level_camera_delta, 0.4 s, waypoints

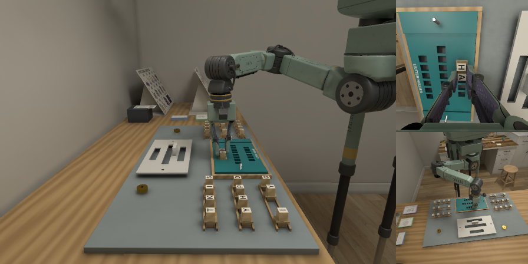R 72 281 733, 3 100 0, -100 3 2, 17. Base. Camera 340, 0 30 95, 100 2 0

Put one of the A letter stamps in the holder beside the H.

R500501500500500500511 B499500500
